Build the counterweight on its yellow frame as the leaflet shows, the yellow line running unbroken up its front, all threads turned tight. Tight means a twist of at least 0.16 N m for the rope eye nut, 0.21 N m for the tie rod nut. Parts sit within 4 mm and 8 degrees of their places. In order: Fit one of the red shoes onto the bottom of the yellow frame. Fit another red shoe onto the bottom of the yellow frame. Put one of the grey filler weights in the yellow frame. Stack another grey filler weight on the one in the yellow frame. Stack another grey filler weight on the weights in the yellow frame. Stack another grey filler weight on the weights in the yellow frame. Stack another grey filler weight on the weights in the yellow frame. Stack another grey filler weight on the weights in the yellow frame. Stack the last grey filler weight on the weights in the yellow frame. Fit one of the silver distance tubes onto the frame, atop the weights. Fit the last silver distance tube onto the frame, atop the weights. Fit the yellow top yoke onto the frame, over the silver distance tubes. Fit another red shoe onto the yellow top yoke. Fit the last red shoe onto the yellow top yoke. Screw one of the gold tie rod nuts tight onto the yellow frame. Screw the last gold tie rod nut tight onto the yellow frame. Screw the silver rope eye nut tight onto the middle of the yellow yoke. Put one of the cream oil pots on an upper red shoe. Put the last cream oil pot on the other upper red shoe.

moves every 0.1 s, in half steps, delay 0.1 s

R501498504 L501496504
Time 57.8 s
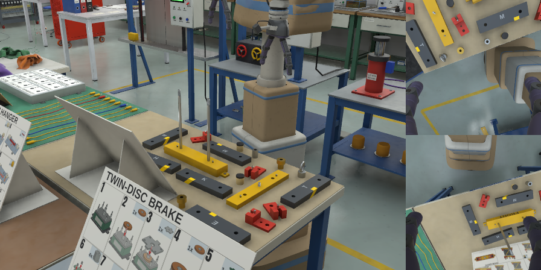C524 R513569666500600500545500411126t500426646i500574647e494492715 L556591591500600500455500589126t500575646i500426647e597487578

L502496502
L504496499500498502500
L508496493498494502500
L511494486498490502500
L515492479498486502500e524498501
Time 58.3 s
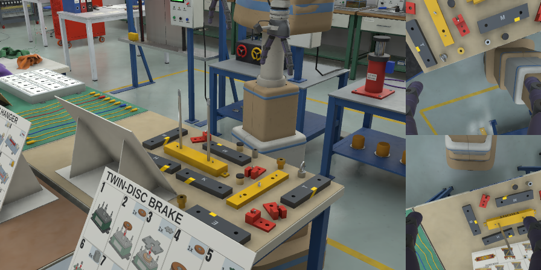C524 R513569666500600500545500411126t500426646i500574647e494492715 L557590589499600500453500588126t500575646i500426647e600488577

L520490476497482503500e534498503
L524492473497478505500e540502503
L530494474497476505500e547508502
L532496474499474506500e551514501
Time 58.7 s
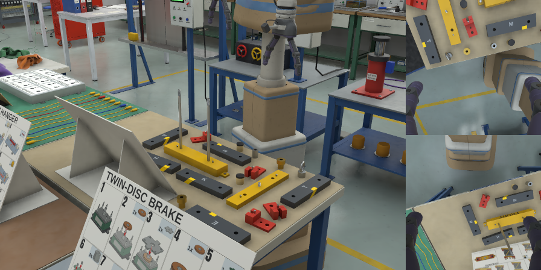C524 R513569666500600500545500411126t500426646i500574647e494492715 L561589583496600498441499580126t500575646i500426647e610489578

L533502479501472506500e553522501
L532506484505470507500e553528501
L531512490507470508500e553536501
L525518499509472508500e549544498
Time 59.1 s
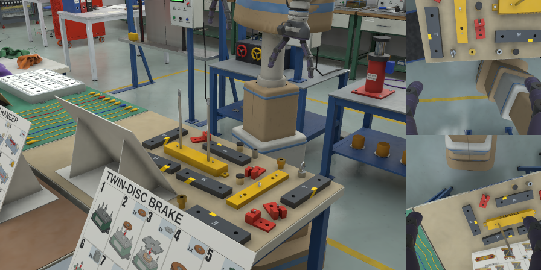C524 R513569666500600500545500411126t500426646i500574647e494492715 L567591578491600499425494566126t500575646i500426647e622494578

L518526510510474508500e544554497
L512530521513478507500e538562494
L502534529515482505500e524564491
L492534537517488506500e517570489
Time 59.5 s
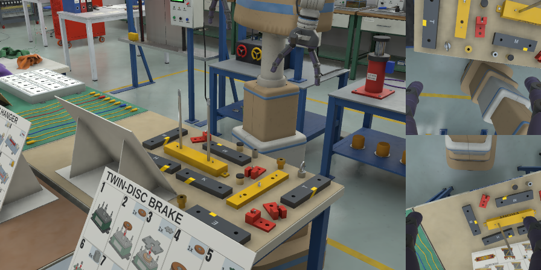C524 R513569666500600500545500411126t500426646i500574647e494492715 L570597581485599506415484551126t500575646i500426647e630506577

L482536545519492506500e509572488
L475532548517496506500e495568487
L469530551514500503500e477562483
L467524550512504501500e467550483
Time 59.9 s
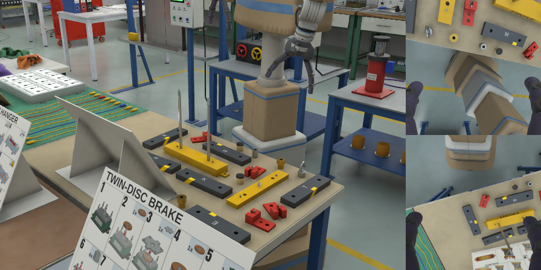C524 R513569666500600500545500411126t500426646i500574647e494492715 L566605590480596518414474544126t500575646i500426647e629520575

L465520548510508500500e461546483
Re505500497 L468516542504512499500e452534484
L470510536501514496500e447524482
L472506527497516495500e437508480
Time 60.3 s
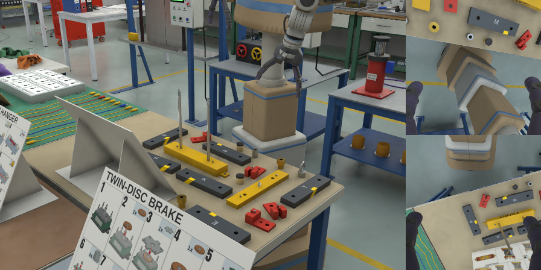C524 R513569666500600500545500411126t500426646i500574647e494492715 L559609599482595525416472547126t500575646i500426647e620528571

L478502516493516494500e440500485
L482498506489516494500e443490488
Re503502497 L488496497487514493500e447482491
L492494490485512493500e453476492
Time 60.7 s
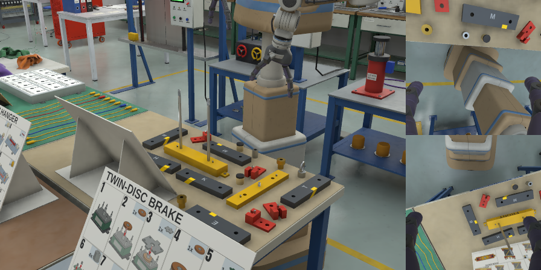C524 R513569666500600500545500411126t500426646i500574647e494492715 L554610601490597522422479558126t500575646i500426647e608526569

L496492483483512492500e458474495
L496488479483510492500e462470496
L499486477485506495500e471468500
L501486476485504495500e473472502
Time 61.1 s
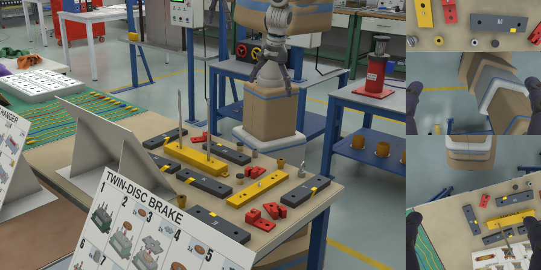C524 R513569666500600500545500411126t500426646i500574647e494492715 L553609596496599511425490566126t500575646i500426647e600520568

L501488476485504495500e480476500
L502488480489504496500e483478502
L503488486491502496500
L501490494
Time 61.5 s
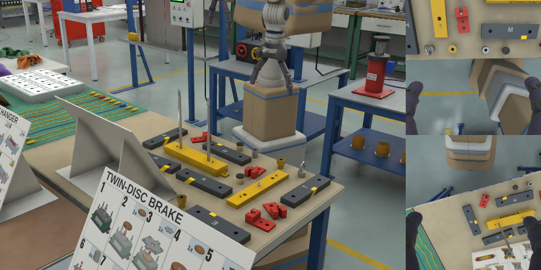C524 R513569666500600500545500411126t500426646i500574647e494492715 L554607590499600502427498568126t500575646i500426647e597515569

hold
L502498502
L502498502
hold
